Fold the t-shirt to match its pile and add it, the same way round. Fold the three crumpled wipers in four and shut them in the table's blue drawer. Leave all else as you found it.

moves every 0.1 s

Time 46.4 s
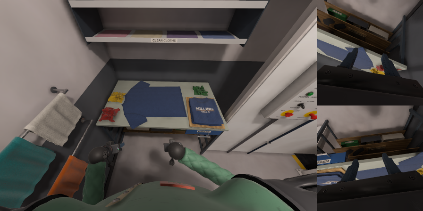C548 R523694329495587550400500491064e636665244 L428692325511580558402517496064e439674171 E495548

L475504471497498505500e506489479
L477503473497498505500e505489480
L479502475497498505500e504490482
L480502475497499505500e504490483
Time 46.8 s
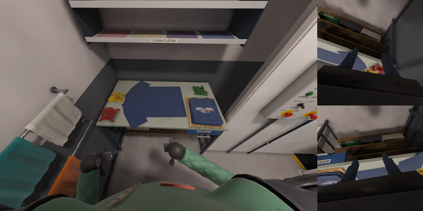C548 R523694329495587550400500491064e636666244 L419693314504583555401510493064e441669162 E495548

L483501478497499504500e504492486
L485500480497499504500e504492487
L487500482498499504500e504493489
L488500484498499503500e503494489
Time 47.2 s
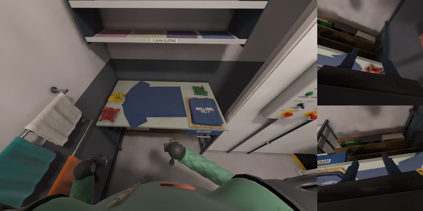C548 R523694329495587550400500491064e636666244 L412694305499586552400503492064e442665156 E495548

L490500487499499502500e502495492
L492499489499499502500e502495494
L494499491499500502500e502497495
L496499494e501498498
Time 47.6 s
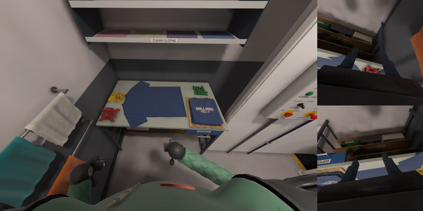C548 R523694329495587550400500491064e636666244 L409694301496586550400500491064e443663153 E495548

Le500499499
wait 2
L499499499
hold
B503499500
